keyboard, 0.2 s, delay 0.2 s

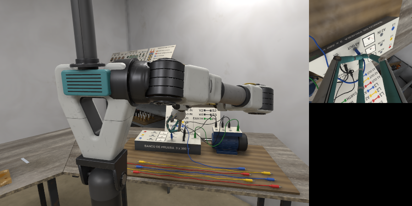R 98 420 1091, -20 85 48, -39 -52 76, 0, tips 0 1 197, 4 4 201, -5 4 201. Base. Camera 1461, -1 21 98, 100 3 0

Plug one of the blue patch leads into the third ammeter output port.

> d1 f7 s4 z78 thumb 0 9 -6 index -9 -6 -11 middle 9 -5 -11
